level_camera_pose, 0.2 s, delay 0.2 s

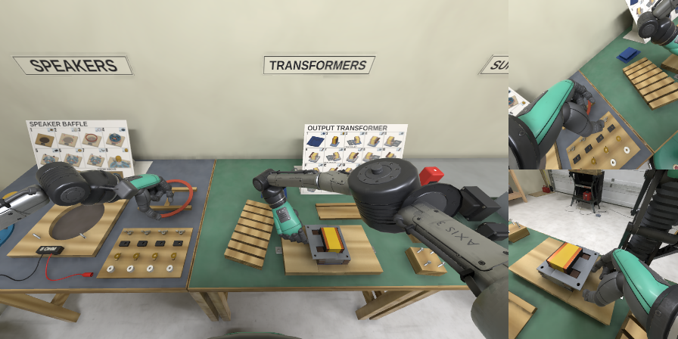R 162 577 320, 52 85 6, 12 0 -99, 26, tips 15 19 124, 15 75 125, 7 44 74, -10 41 66, -21 39 60. L -245 420 308, 17 98 -4, -26 1 -97, 26, tips 15 -18 125, 15 -75 126, 6 -43 74, -10 -40 66, -22 -39 60. Base. Head 0 42. Camera 649, 0 68 74, 100 0 0
R540644330552585506512500401026t500500500i500500500m500500500r500500500l500500500 L439605327517598496474501403026t500500500i500500500m500500500r500500500l500500500 B500500500 E500500

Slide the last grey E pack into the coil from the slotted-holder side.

R543644330552585506512499401026i500500501
